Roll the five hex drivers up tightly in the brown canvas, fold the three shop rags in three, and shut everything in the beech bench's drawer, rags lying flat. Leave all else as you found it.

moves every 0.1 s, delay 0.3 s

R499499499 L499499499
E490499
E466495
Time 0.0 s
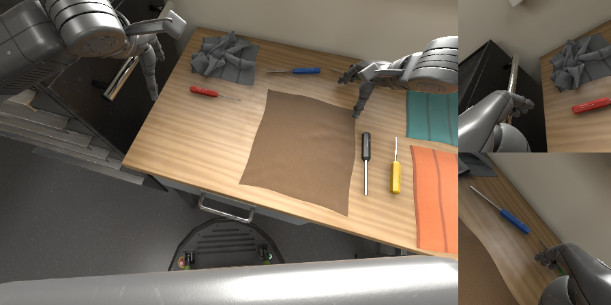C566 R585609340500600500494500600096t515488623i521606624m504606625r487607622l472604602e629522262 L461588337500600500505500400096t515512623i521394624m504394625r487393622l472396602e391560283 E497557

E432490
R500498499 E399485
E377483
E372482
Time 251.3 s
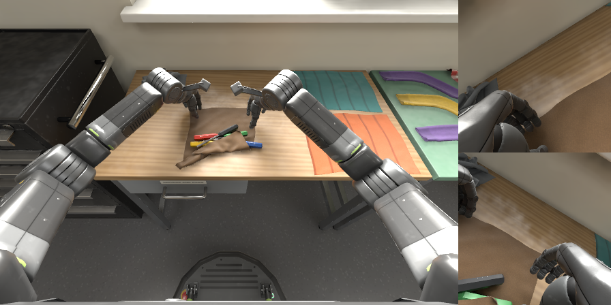C556 R520627370483598497500503600047t515516625i521578625m504577625r488578622l473579609e583597292 L472631383517599499496500400025t515474624i521434625m504434626r488433621l472432609e416590295 E500552

R500511503 L491487472500499501500i500505500m500506500r500505500l500505500
R500509501501500500500 L491487469500499501500t500495500i500505500r500505500l500504500
R500507500 L491488468500499501500t500498500i500501500r500504500
R500505499 L492490468499499501500t500492498i500504499m500503499
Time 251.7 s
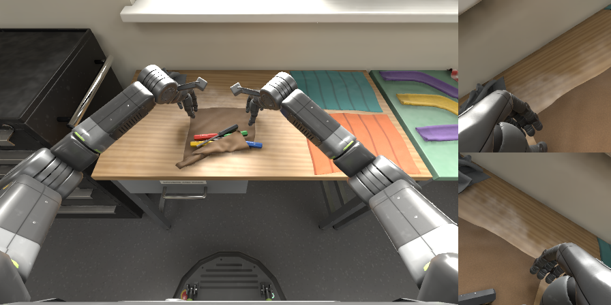C556 R520632375483599499500501600047t515516625i521578625m504577625r488578622l473579609e581597293 L469626374516599500498500400011t515468625i521440625m504441626r488439621l472439609e408590291 E500552

L494494468499499502500t500497500i500501500m500501500e483498487
L497498467t500496498i500503499m500501499e484499487
L498501466500500502500t500501500i500499500m500499500
L499503466
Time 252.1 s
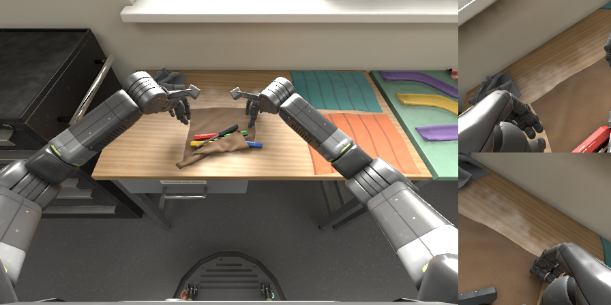C556 R520635376483599500500500600047t515516625i521578625m504577625r488578622l473579609e580598292 L466622360514599500500500400002t515461624i521444625m504445625r488443621l472441609e400590284 E500552

L500504470499500501500t500502501
L500506474499500501500
L501509481
L501511488
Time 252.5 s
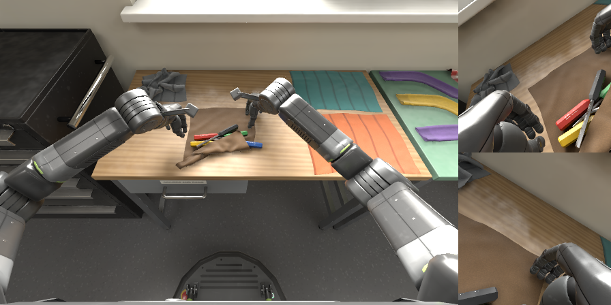C556 R520634376483599500500500600047t515516625i521578625m504577625r488578622l473579609e580598292 L465623347512599500500500400003t515462624i521443625m504444625r488443621l472441609e395591278 E500552

L501514493
L501514497500500501500
L501513498
L501510499
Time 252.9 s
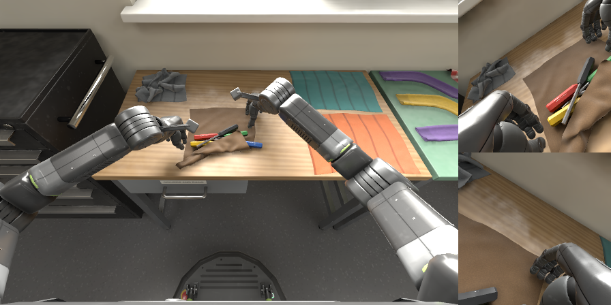C556 R520634376483599500500500600047t515516625i521578625m504577625r488578622l473579609e580598292 L465627342511599500500500400004t515463624i521443625m504444625r488443621l472441609e393593275 E500552

L501507499
L501505499
hold
hold
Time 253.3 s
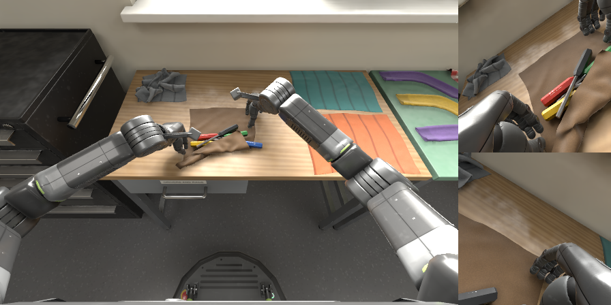C556 R520634376483599500500500600047t515516625i521578625m504577625r488578622l473579609e580598292 L465633341510599500500500400004t515463624i521443625m504444625r488443621l472441609e394595274 E500552

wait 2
R500500499
R500501499
R500501499
R500501499
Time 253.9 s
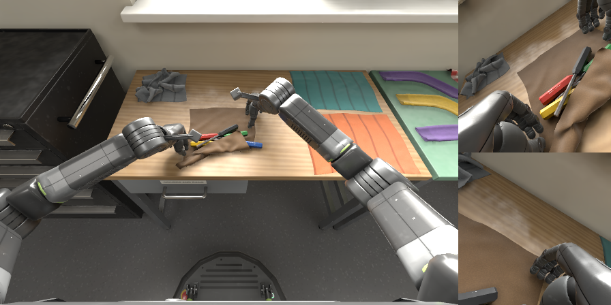C556 R520635376483599500500500600047t515516625i521578625m504577625r488578622l473579609e580598292 L465634341510599500500500400004t515463624i521443625m504444625r488443621l472441609e394596273 E500552

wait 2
L503499499499500499500
L505499500497500497500
R501500499 L508500500495500496500
L511500500494500495500
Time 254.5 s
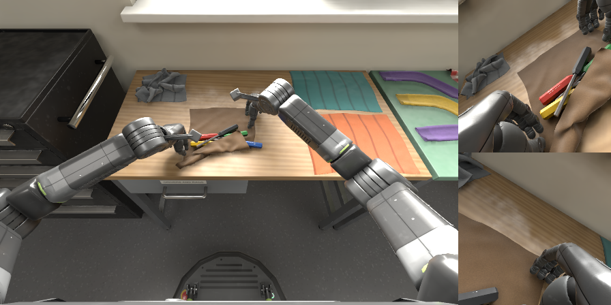C556 R520635376483599500500500600046t515516625i521578625m504577625r488578622l473579609e580598292 L465634341510599500500500400004t515463624i521443625m504444625r488443621l472441609e394596274 E500552

L514500499495500495500
L514499498496500495500e506500505
Rm500501501 L514499497497500495500e505501504
L514499496497500495500e506503503
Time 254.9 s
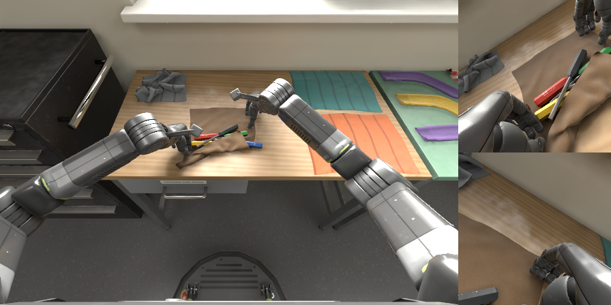C556 R520635376483599500500500600046t515516625i521578625m504577625r488578622l473579609e580598292 L469634341516599493500493400004t515463624i521443625m504444625r488443621l472441609e396596275 E500552

L515499496498500495500e507505503
Rm499501501 L515499496498499496500
L515499495498499497500
L514499494
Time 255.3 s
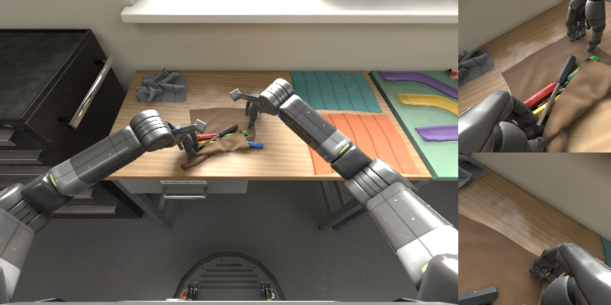C556 R520635376483599500500500600046t515516625i521578625m504577625r488578622l473579609e580598292 L475634340524596488499488401004t515463624i521443625m504444625r488443621l472441609e399598277 E500552

L514499493
L514499492
L514499493
Rm500501501 L515499493
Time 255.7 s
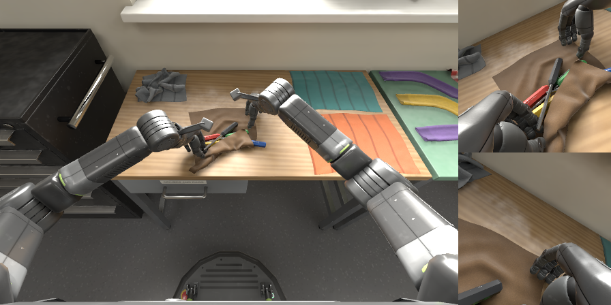C556 R520635376483599500500500600046t515516625i521578625m504577625r488578622l473579609e580598292 L481634338527595486500486401004t515463624i521443625m504444625r488443621l472441609e402599278 E500552

L514499492
L514498491
L513498491
Rm500502500 L513498491
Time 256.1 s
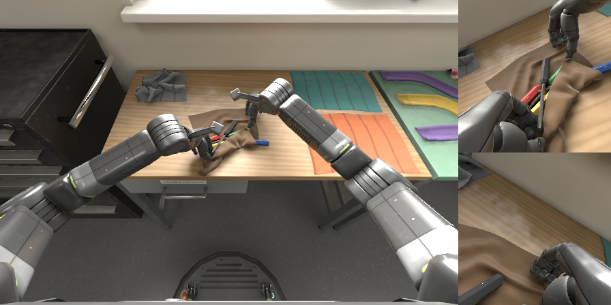C556 R520635376483599500500500600046t515516625i521578625m504577626r488578622l473579609e580598292 L487634335527595486500486401004t515463624i521443625m504444625r488443621l472441609e406602280 E500552

L513498491
L512499491
L510499492m500500501
Rt501500500 L507499494
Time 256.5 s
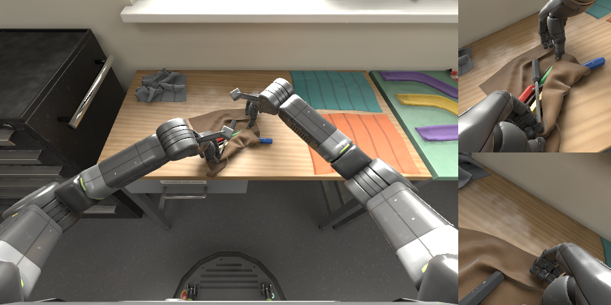C556 R520635376483599500500500600046t514516625i521578625m504577625r488578622l473579609e580598292 L493634331527595486500486401004t515463624i521443625m504444625r488443621l472441609e410604281 E500552

hold
hold
Lm500500499
hold
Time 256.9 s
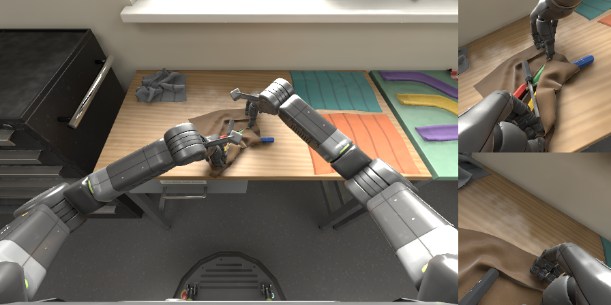C556 R520635376483599500500500600046t515517625i521578625m504577625r488578622l473579609e580598292 L496634329527595486500486401004t515463624i521443625m504444626r488443621l472441609e412605281 E500552

hold
hold
Lt500496500i500503500m500504500r500504500l500505500
Li500504500r500505500
Lt500496500i500504500m500505500r500505500l501505500
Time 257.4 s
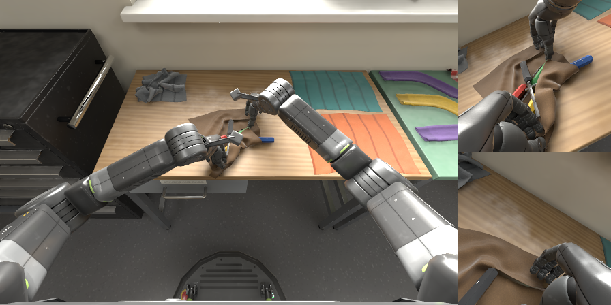C556 R520635376483599500500500600046t515517625i521578625m504577625r488578622l473579609e580598292 L496634329527595486500486401004t515463624i521443625m504444625r488443621l472441609e412605281 E500552

Lt500496500i500504500m500505500r500505500l501506500
Lt500495500i500505500m500505500r500505500
Lt500494500i500506499m500504500
Lt500494499i500506498
